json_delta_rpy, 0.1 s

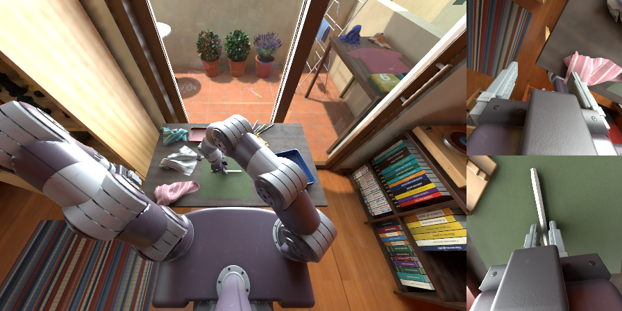R 392 49 17, 0 -28 -96, -100 0 1, 21. L 262 463 131, 0 0 -100, 30 -95 0, 94. Base. Head 0 57. Camera 11 3 765, 54 0 -84, 0 -100 0

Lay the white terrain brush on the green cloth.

{"right": {"grip": 0.28}}
